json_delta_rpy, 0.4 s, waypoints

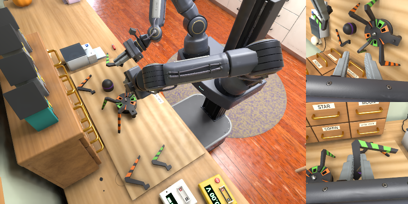R 550 -180 172, 90 -9 -42, -8 -100 2, 13. L 588 22 223, 14 -64 -75, -5 76 -65, 30. Base. Camera 769 497 821, -31 -49 -82, -85 53 0

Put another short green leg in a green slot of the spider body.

{"right": {"position": {"x": -30.3, "y": 72.7, "z": 61.4}, "rotation": {"roll": -6.9, "pitch": -8.3, "yaw": 24.9}, "grip": 0.00}, "left": {"position": {"x": -30.3, "y": -0.2, "z": 47.6}, "rotation": {"roll": -14.8, "pitch": -13.7, "yaw": -19.1}}, "base": {"forward": -0.2, "left": -0.1, "turn_left": 0.0}}
